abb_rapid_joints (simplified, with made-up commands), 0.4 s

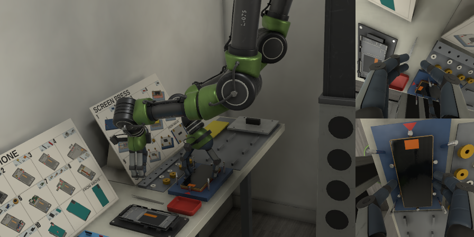R joints -39 12 56 27 -99 33, 334 55 841, -1 7 -100, 100 1 -1, 75, tips 0 -46 145, 12 46 147, -12 46 147. L joints 8 -1 81 41 -77 91, 465 208 893, 0 0 -100, 31 -95 0, 23, tips 0 21 146, 12 -20 147, -12 -20 147. Torso joints 843. Base. Camera -354 1346 1599, 47 -80 -36, -87 -48 -8
T_ROB_R: MoveAbsJ [-38.6,11.8,56.3,26.7,-99.4,33.3], v10, fine, tool0;
T_ROB_R: g_MoveTo 75.3;
T_ROB_R: Set_thumb [0.0,-46.2,145.5];
T_ROB_R: Set_index [11.5,46.1,146.7];
T_ROB_R: Set_middle [-11.5,46.2,146.8];
T_ROB_L: MoveAbsJ [8.5,-0.6,81.3,40.8,-76.8,91.1], v10, fine, tool0;
T_ROB_L: g_MoveTo 23.2;
T_ROB_L: Set_thumb [0.0,20.6,145.6];
T_ROB_L: Set_index [11.5,-19.7,146.9];
T_ROB_L: Set_middle [-11.5,-19.6,146.6];
Set_torso [842.9];
Set_base [0.0,0.0,0.0];

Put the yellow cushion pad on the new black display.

T_ROB_R: MoveAbsJ [-38.5,11.5,57.6,26.7,-100.2,33.7], v20, fine, tool0;
T_ROB_R: g_MoveTo 82.4;
T_ROB_R: Set_thumb [0.0,-49.6,145.5];
T_ROB_R: Set_index [11.5,49.3,146.7];
T_ROB_R: Set_middle [-11.5,49.2,146.8];
T_ROB_L: g_MoveTo 23.3;
T_ROB_L: Set_thumb [0.0,19.8,145.5];
T_ROB_L: Set_index [11.5,-19.5,146.8];
T_ROB_L: Set_middle [-11.5,-19.8,146.6];
Set_base [-0.2,0.0,0.0];
